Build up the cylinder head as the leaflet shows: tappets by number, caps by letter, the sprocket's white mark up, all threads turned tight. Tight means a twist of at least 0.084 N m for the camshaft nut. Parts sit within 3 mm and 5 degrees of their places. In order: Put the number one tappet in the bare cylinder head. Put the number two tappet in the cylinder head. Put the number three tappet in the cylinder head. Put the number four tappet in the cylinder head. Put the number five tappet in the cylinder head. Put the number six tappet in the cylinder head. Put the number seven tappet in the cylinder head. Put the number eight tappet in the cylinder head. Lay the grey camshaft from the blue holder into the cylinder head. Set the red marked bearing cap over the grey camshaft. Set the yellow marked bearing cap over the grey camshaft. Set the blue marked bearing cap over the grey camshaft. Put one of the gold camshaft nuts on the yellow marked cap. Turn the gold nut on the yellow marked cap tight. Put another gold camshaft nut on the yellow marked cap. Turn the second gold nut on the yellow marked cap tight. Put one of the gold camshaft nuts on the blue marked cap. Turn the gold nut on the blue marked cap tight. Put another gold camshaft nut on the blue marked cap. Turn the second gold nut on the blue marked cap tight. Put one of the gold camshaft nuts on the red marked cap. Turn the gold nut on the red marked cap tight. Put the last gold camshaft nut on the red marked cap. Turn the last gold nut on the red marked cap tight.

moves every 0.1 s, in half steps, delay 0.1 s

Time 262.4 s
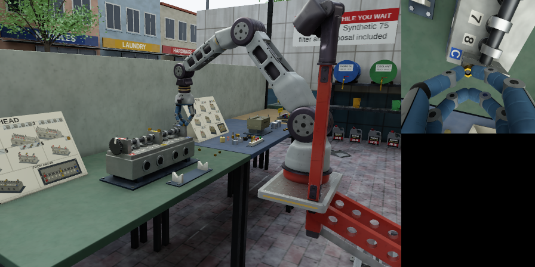C512 R482562616503600506410500544006t518489646i518511646m482505645r482496645e547462555

R511500487500628500500
R508500485500630500500
R504500483500628498500
R502500484500620498500
R499500488500580500500
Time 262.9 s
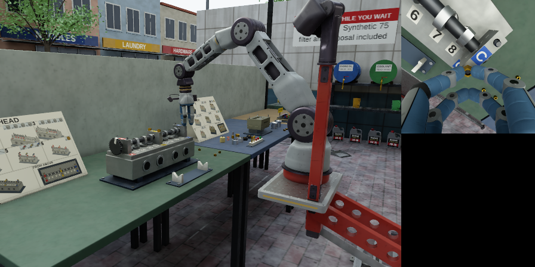C512 R485562612507600500498500600006t518489646i518511646m482505645r482496645e546462555

hold
R500500498500506500500
R500500500
hold
R500500500500502500500
R498500496500532500500
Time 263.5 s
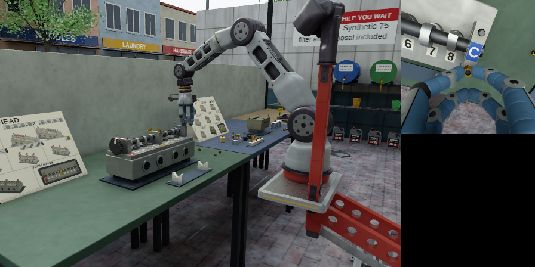C512 R485562611507600499523500597006t518489646i518511646m482505645r482496645e547462555

R497500490500572500500
R493500487500598500500
R491500487500604500500
R489498489500604500500
R487498491500604500500
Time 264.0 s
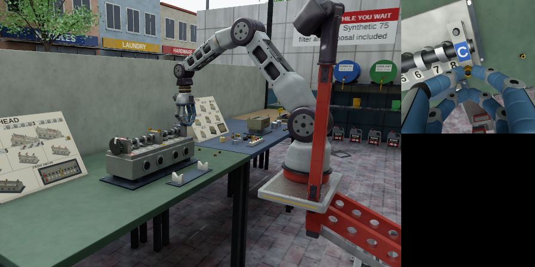C512 R483562609504600494584500555006t518489646i518511646m482505645r482496645e547462555

R489500495500590500500
R492500497500570500500
R494500499500540500500
hold
R500500500500504500500
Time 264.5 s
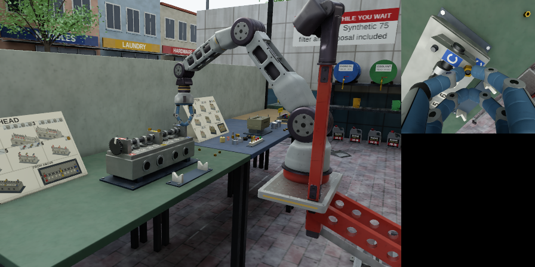C512 R481562608500600493600500508007t517489646i518512646m482505645r482496645e547462555

hold
Rt502524487i499466479
Rt502515493i499478489m500481489r500519489
Rt500503499i500496499m500496499r500504499
Rt500499500i500501500m500501500r500499500
hold
Rt500500499m500500499r500500499
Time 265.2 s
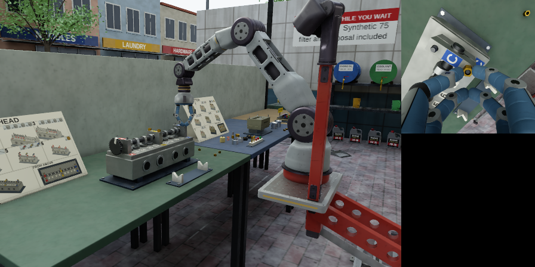C512 R481562608500600493600500507011t516487647i518514647m482507646r482493646e547462555

Rt500499499i500500499m500500499r500500499
Rt500496500i500503500m500503500r500497500
Rt501493500i500506500m500509501r500490501
Rt502493500i500507500m500509501r500490501
Rt502495500i500503500m500508501r500492501
Rt501500500
Rt500503500i500499500r500498500
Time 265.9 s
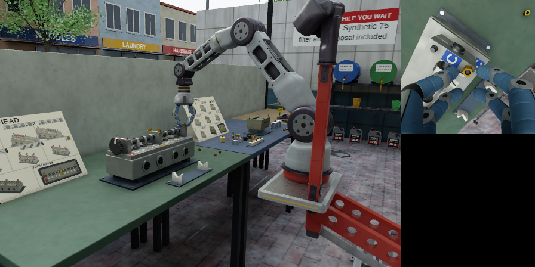C512 R481562608500600493600500507025t518479646i518520646m482517646r482483646e547462555

R500492500500498500500i500499500
R504470504500490500500r500499500
R513458509500476500500
R524466520500456500500
R535488528500434500500
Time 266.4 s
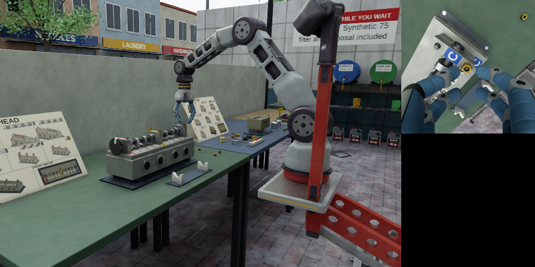C512 R482556609501600493598500518021t518482646i518519646m482518646r482482646e549461555

R546508537500414500500
R553520541500404500500
R555532544500400500500
R555536544500398500500
R555542544500396500500
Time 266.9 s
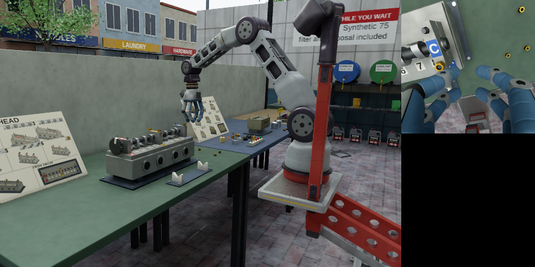C512 R495560619505600496559500581021t518482646i518519646m482518646r482482646e553461559

R555542542500396500500
R555544542500398500500
R555544542500398500500
R555548542500398500500
R555556542500396500500
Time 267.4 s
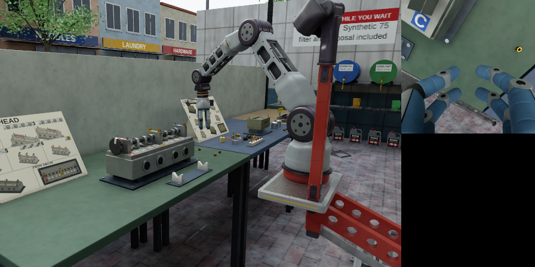C512 R508571630506600502474500597021t518482646i518519646m482518646r482482646e557462565

R555568544500398500500
R553582541500404500500
R544592536500416500500
R535596524500436500500
R520584516502462500500
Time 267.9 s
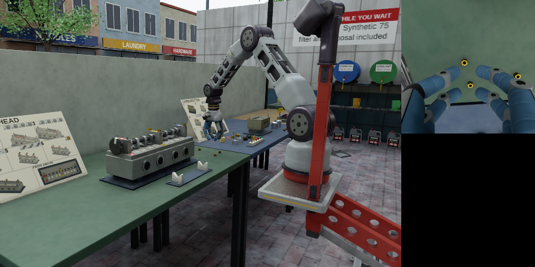C512 R521591640503600505413500548021t518482646i518519646m482518646r482482646e558470575

R509562507502482500500
R502532502
hold
hold
hold
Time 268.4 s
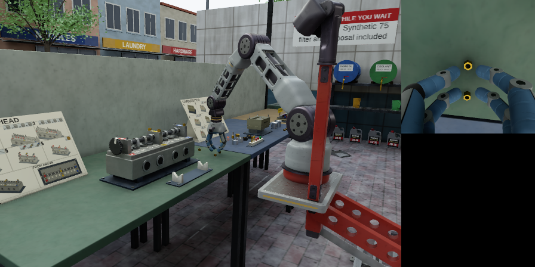C512 R523601642503600507407500537021t518482646i518519646m482518646r482482646e557473578

R500514502
R500528502500502500500i500499500m500498500r500501500
R500534502t500504500i500495500m500495500r500504500
R500526500
R500514500i500495500m500495500r500504500
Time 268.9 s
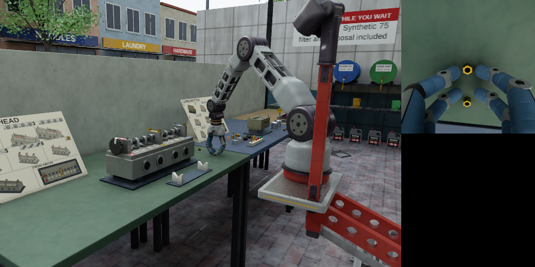C512 R523607642503600506408500538015t518485646i518516646m482515647r482484646e556476581

Rt500504500i500495500m500495500r500505500
Ri500496500
Rt500499500i500499500m500499500r500501500
Rt500505498i500491496m500492497r500507497
R500488500t500511495i500483492m500485492r500515493
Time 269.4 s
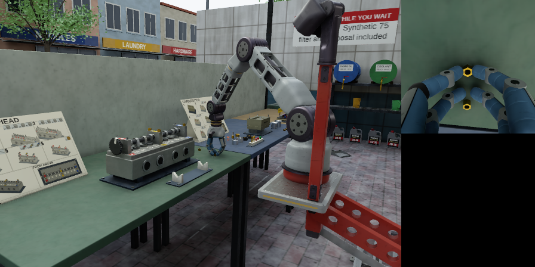C512 R523607642503600507408500538011t518486646i518512647m482509646r482489646e556477581

R500464500t500516493i500478489m500479489r500520490
R498432500m500484491
R496408498500496500500t500515493i500478489m500484491
R485396494500482500500i500478490r500516492
R470392487500462500500
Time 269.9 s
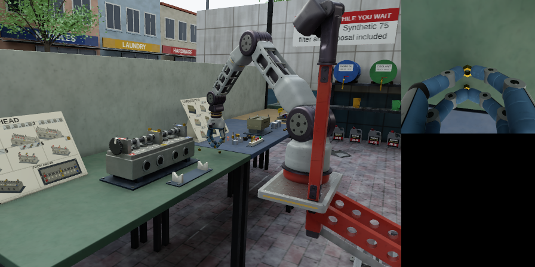C512 R522590641502600507406500534007t518488646i518511646m482505644r482494644e559468574

R451400479500438500500m500484492
R435412473498416500500
R424428468498400500500
R418442467498392500500
R416454465500390500500
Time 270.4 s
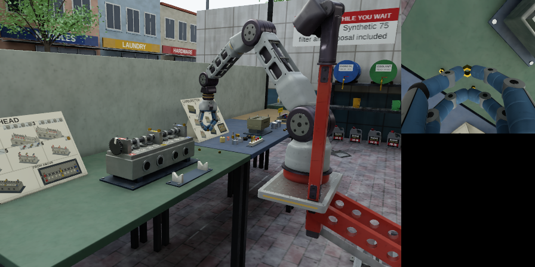C512 R506569634497600506407500463007t518488646i518511646m482505644r482494644e558461564

R414462465500388500500
R414466465500388500500
R414470465498388500500
R414472465498388500500
R416474467498388502500
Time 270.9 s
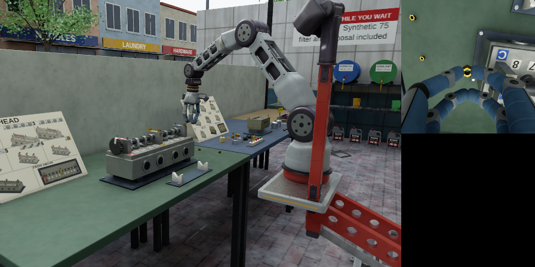C512 R484561625494600502477500403007t518488646i518511646m482505644r482494644e550464561

R418478467500392502500
R422484468500398502500
R435494473500416500500
R454508483500440500500
R473514491500466500500
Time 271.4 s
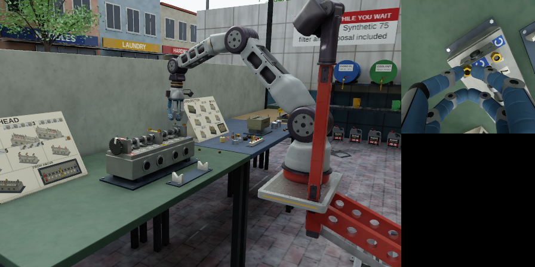C512 R467558618495600497553500415007t518488646i518511646m482505644r482494644e540470561

R489510495498484500500
R498502498
R500500500500500502500
hold
hold
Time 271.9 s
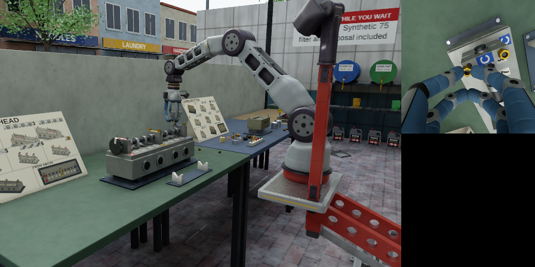C512 R465559617494600496558500419007t518488646i518511646m482505644r482494644e539471561

R502504498
R504506496
R504506496502500500500
R502506498
R500506500
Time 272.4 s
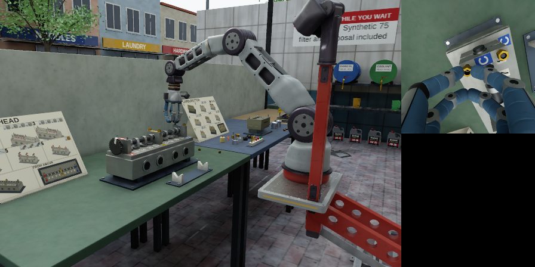C512 R466560617494600497558501419007t518488646i518511646m482505644r482494644e539471560

R498508502500508500500
R497506506500548500500
R495504513500590500500
R496504517500614500500
R498504516500620500500
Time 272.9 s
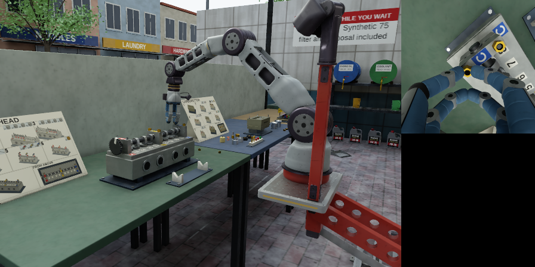C512 R465561619493600500512501401007t518488646i518511646m482505644r482494644e539471561

R502504518500622500500
R504504518500624500500
R508504515500624500500
R511504513502622500500
R513504511502622500500
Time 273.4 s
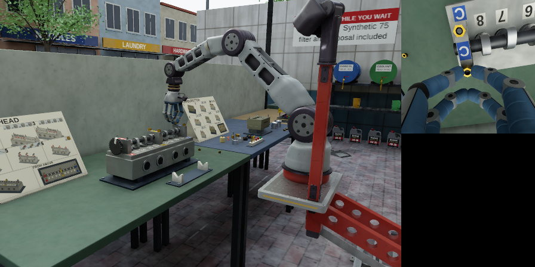C512 R466561623496600506420500440007t518488646i518511646m482505644r482494644e539472561

R515502506500622498500
R517504504500622500500
R516504500500622500500
R516502496502622500500
R515504494500622498500
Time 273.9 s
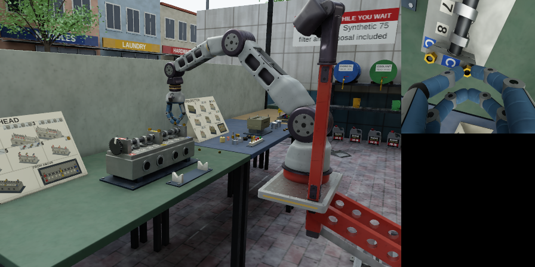C512 R471561624503600506408501539007t518487646i518511646m482505644r482494644e538472561

R513502491500622500500
R511504489500622500500
R508502485502622500500
R504502483500622498500
R502502484500622498500
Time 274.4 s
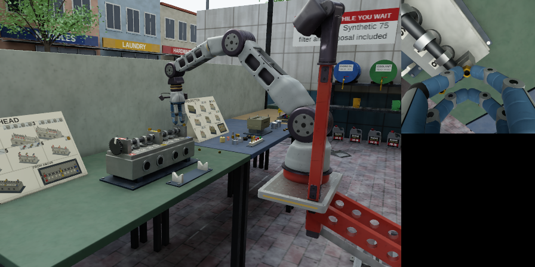C512 R473561620507600500488501599007t518487646i518511646m482505644r482494644e539472561

R498504484500622500500
R494502485502622500500
R490502485500622500500
R489504487500622500500
R487502489500622500500
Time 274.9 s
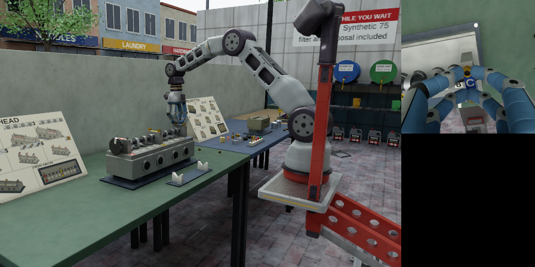C512 R472561616503600494580501560007t518487646i518510646m482505644r482494644e539471561

R483502494500622498500
R481502496500622500500
R482504500500622500500
R484502504500614500500
R488502503500574500500
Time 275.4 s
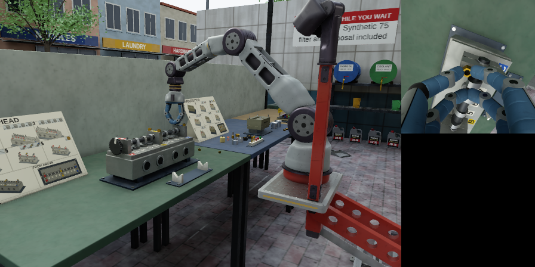C512 R468561615497600494592501462007t518488646i518511646m482505644r482494644e539471561

R494502503500532500500
hold
hold
R500502500
R502500500500472500500t500508497i499489495m500492496r500508496
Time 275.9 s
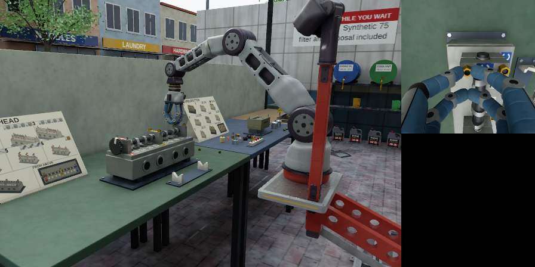C512 R467561616496600494586501448007t518488646i518511646m482505644r482494644e539471561

R508496497500428500500t500501500i500499500m500499500r500501500
R512492499498394500500t500499500i500501500m500501500r500499500
R516490500498380500500
R516492502500380500500t500499499i500499499m500501499r500499499
R517494504500380500500t500498500i500499499
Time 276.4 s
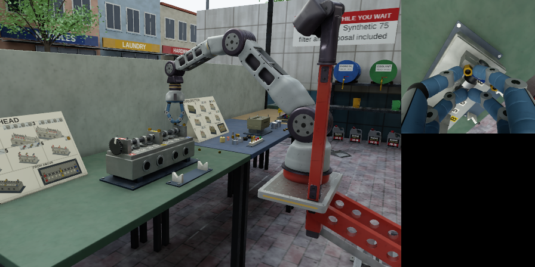C512 R470560616502600493596500528011t518486646i518513647m482507644r482492644e539471561

R515498508500380500500t500497500i500502499m500503500r500497500
R511500513500378500500i500503500m500504501r500496501
R510500515500378500500i500504501m500508502r500494502
R506500515500380500500t500499501m500507502r500494502
R504500516500380500500m500506502
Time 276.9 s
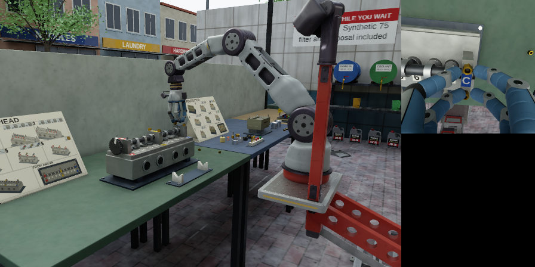C512 R473559619507600499525500597017t518483646i518516647m482513645r482486646e539471561

R500500516498380500500i500501500m500504501r500497501
R496500517498380500500r500498501
R492500517500380500500
R489500513500378500500r500499500
R487500509500378500500
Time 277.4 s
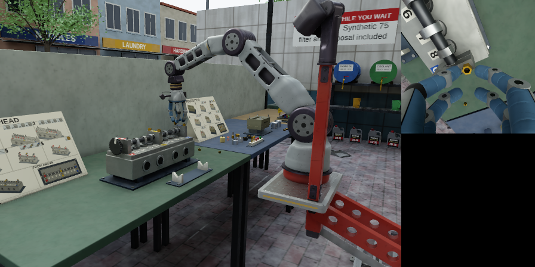C512 R472559623505600505429500571019t518483647i518517647m482517647r482483647e539471561

R487500507500380500500
R485500506500380500500t501500500
R484500502500380500500
R484500498498380500500
R483498494498380500500
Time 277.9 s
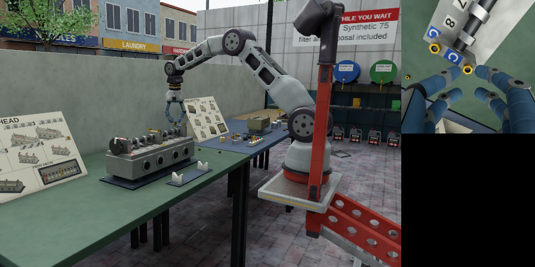C512 R468559624499600507403500475019t519483647i518517647m482517647r482483646e539471561

R485500494500378500500
R487502489500378502500
R491504487500380500500
R492508485498380500500
R496510482498380500500
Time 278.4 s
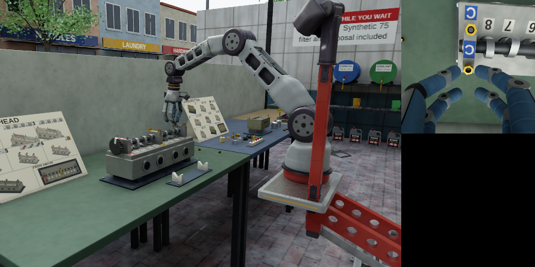C512 R465560621493600502473500404019t519483647i518517647m482517647r482483646e539471561

R499510486500404500500t500504500i500496500m500497500r500503500
R501506492500448500500t500505500i500494500m500495500r500505500
Rt500505500
Rt500504500i500495500m500495500r500505500
Rt500503499i500495498m500497499r500503499
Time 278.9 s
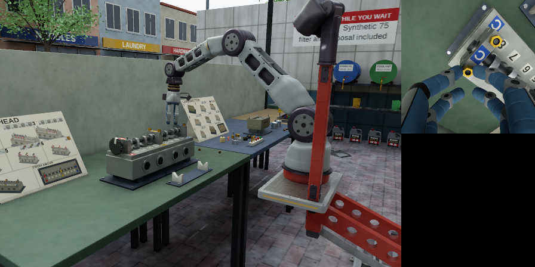C512 R465561619493600499516500401010t519487647i518513648m482512647r482488646e539472561

Rt500506497i500490496m500493497r500507497
R500500504500524500500t500507496i500489495m500493496r500507496
R499500510500568500500t500509497i500488495m500492497r500507497
R502500516502604500500
R506500517502620500500t500508497m500496499
R508500515500622500500
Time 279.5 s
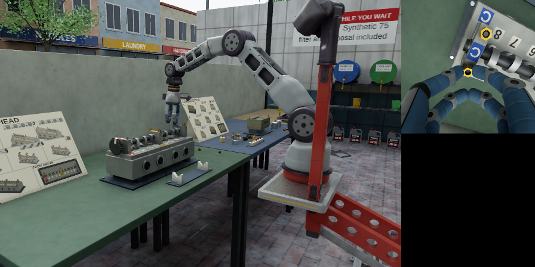C512 R465561621494600503467500406008t519488647i518513647m482506644r482493644e539472561

R511500513500620500500
R513500511500620500500
R515500506502620500500
R517500504500622500500
R516500500500622500500
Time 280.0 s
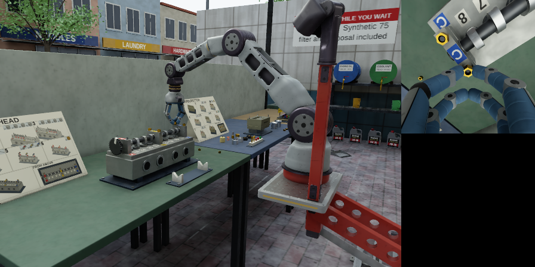C512 R468561624498600507402500481009t519488647i518512647m482506644r482493644e539472561

R516500496500620500500
R515500492500620498500
R513500491500620500500
R511500489500622500500
R508498485500622500500
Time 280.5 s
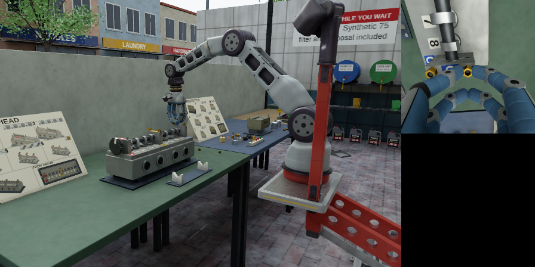C512 R472562622505600505433500575008t519488647i518512647m482506644r482493644e539472561

R504500483500620498500
R502500484500620500500
R498500484502620500500
R494500485502622500500
R490500485500622500500
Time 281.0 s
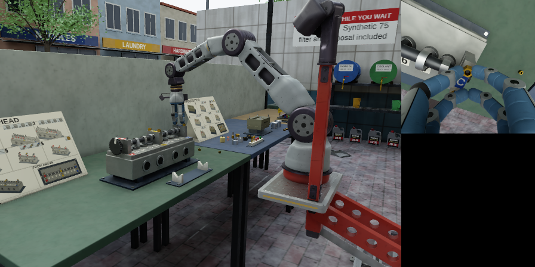C512 R473562618507600498531500595008t519488647i518512647m482506644r482493644e539472561

R489500487500620500500
R487500489500620500500
R483500494500620500500
R483500496500622500500
R482500500500620500500
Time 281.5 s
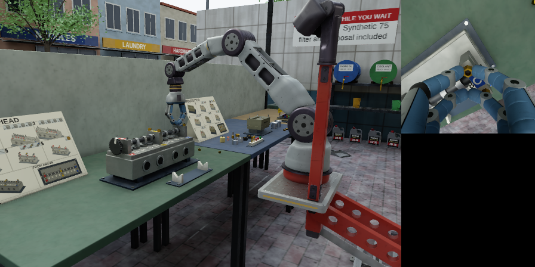C512 R470562615502600493598500522009t519488647i518513647m482506644r482493644e539472561

R482500504502620500500
R487500505500596500500
R492500503500552500500
R498500502500516500500
R500500500
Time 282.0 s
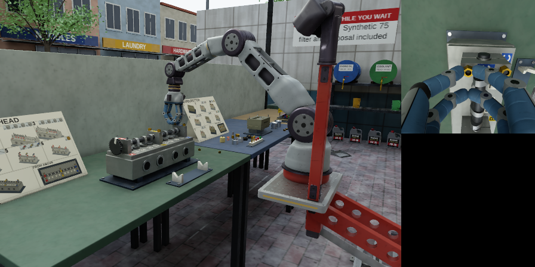C512 R467562616496600494586500449008t519488646i518513647m482506644r482493644e539472561

hold
R502498500500492500500t500506498i500491497m500497499r500503499
R508494497500452500500t500502499i500497499m500499499r500501499
R514490497500410500500t500499500i500501500m500501500r500499500
R516490498500384500500
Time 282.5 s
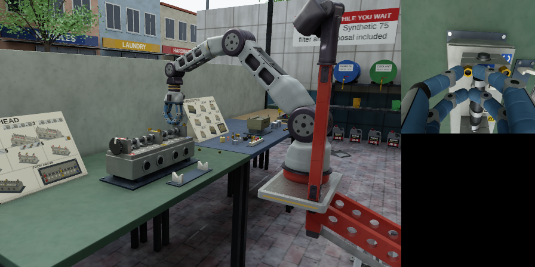C512 R468561615498600493595500468010t519487647i518513647m482506644r482493644e539472561

R516490500500380500500i500501500m500501500r500499500
R516496502500378500500t500499500i500501500m500501500r500499500
R517498506500378500500t500497500i500503500m500503500r500497500
R513500511498378500500t500496500i500504500m500507501r500494501
R511500513498378500500m500508502r500493502
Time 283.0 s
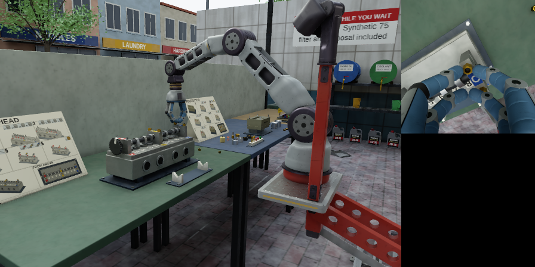C512 R472560616505600495576500565015t519485647i518516647m482509644r482490644e539471561

R508500515500378500500i500501500r500494502
R504500516500378500500m500504502
R500500518500378500500m500502501r500497501
R498500518500378500500m500502500
R496500517500380500500
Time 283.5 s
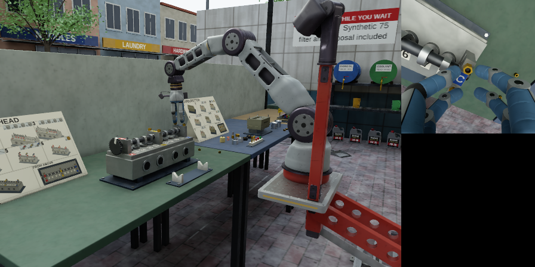C512 R473560620507600501481500598019t519483647i518517647m482516647r482483646e539471561

R491500513498380500500
R487500511498378500500
R485500510500378500500
R485500506500378500500
R484500502500378500500
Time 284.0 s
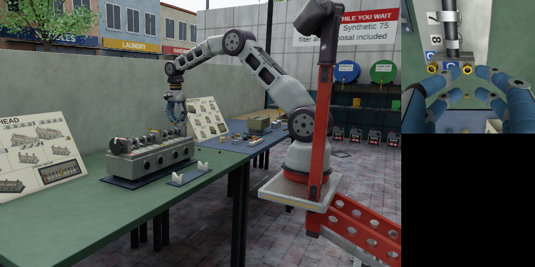C512 R471560624503600507406500533019t519483647i518517647m482518646r482483647e539471561

R484500500498378500500
R483500496498378500500
R483500494500378502500
R487500489500378502500
R491502487500378500500
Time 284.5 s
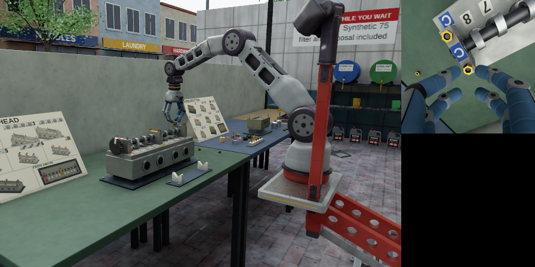C512 R466560623495600505424500435019t519483647i518517647m482518646r482483647e539471561

R492506485500378500500
R494510485500378500500
R498510484498386500500t500502500i500497499m500499500r500502500
R501508488498426500500t500505500i500494499m500496500r500505500
R502502496500468500500t500505500
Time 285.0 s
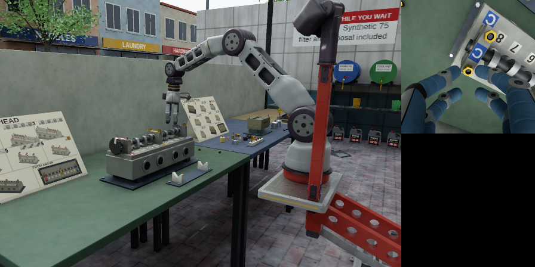C512 R465561619493600499515500401017t519484647i518516647m482517646r482483647e539472561

Rt500505500i500495500m500496500r500505500
Rt500501500i500501500m500496500r500504500
Rt500502499i500497499m500498499r500502499
Rt500506497i500492496m500494497r500506497
Rt500508497i500488496m500492497r500508496
R500500500500508500500i500489496
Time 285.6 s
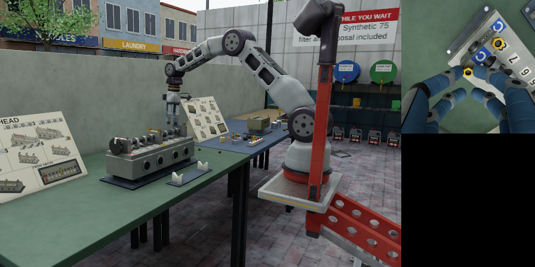C512 R465561619493600499521500402010t519488646i518513646m482510645r482492645e539472561

R499500506500548500500
R499500512500590500500
R502500516500616500500
R506500515500620500500
R510500515500622500500
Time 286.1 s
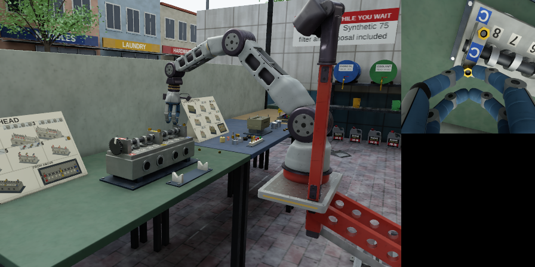C512 R465562621494600503461500408009t519488647i518513646m482507644r482494644e539472561

R511500513502622500500
R513500511502622500500
R515500506500622500500
R516500502500622500500
R518500500500622500500
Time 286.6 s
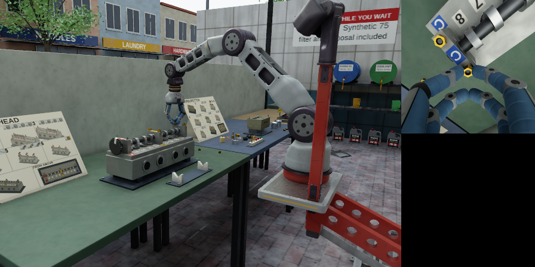C512 R469562624499600507401500488009t519488647i518512646m482507644r482494644e539472561

R516500496500622500500
R515500492500622500500
R513500489500622498500
R511500487500622498500
R508502485500622500500
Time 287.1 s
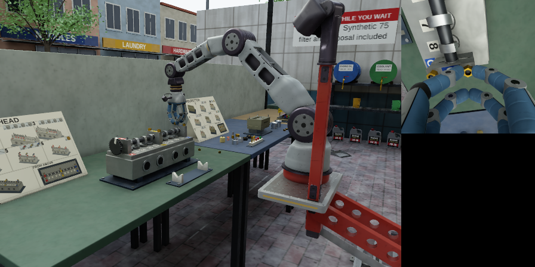C512 R473562622506600504440500580009t519488647i518512646m482507644r482494644e539472561

R504500483502622500500
R500500484500622500500
R498502484500622500500
R494500485500622500500
R490500485500622500500
